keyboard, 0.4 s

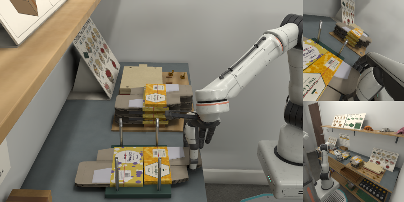R 133 725 1150, -3 100 1, -2 -1 100, 103, tips 21 6 177, 30 130 178, 5 130 178, -18 125 172, -39 128 155. Base. Camera 759, 0 42 91, 100 -1 0

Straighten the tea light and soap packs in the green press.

> a6 s4 x15
